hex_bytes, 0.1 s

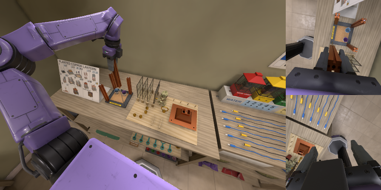R 612 293 82, 0 100 0, 32 0 -95, 94. L -168 308 464, -22 97 3, 32 4 95, 28. Base. Head 26 50. Camera 694, 0 77 64, 100 0 0

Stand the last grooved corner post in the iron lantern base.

800800800800800800000809807834800800800CFC800800800800800
